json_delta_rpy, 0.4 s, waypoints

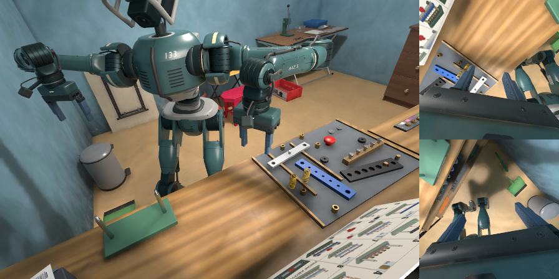R 329 -255 310, 0 0 -100, 0 -100 0, 110. L 364 363 240, -1 0 -100, -41 -91 1, 62. Base. Camera 829 379 623, -76 -24 -60, -21 97 -13

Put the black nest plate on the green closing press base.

{"right": {"rotation": {"roll": -0.1, "pitch": 0.0, "yaw": 0.0}}, "left": {"position": {"x": -52.8, "y": 130.6, "z": -46.4}, "rotation": {"roll": -0.3, "pitch": 0.1, "yaw": -12.2}}, "base": {"forward": -0.2, "left": 0.1, "turn_left": 0.0}}
